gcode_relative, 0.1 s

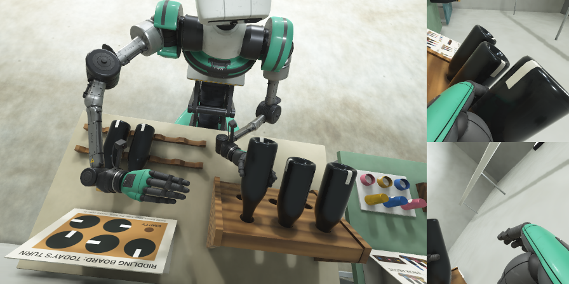R 647 -85 387, 9 93 -37, 7 36 93, 96, tips 15 -11 123, 21 104 125, 4 105 126, -13 105 122, -27 100 104. L 576 145 334, 76 -2 65, -6 -100 3, 80, tips 10 -2 124, 19 -100 126, 3 -94 125, -14 -96 121, -28 -96 107. Base. Camera 750 -36 950, -40 6 -92, -8 99 10

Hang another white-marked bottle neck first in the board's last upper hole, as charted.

T2 G91 G1 X7.7 Y-0.1 Z-6.3 A0.0 B0.0 C0.0 S64.8
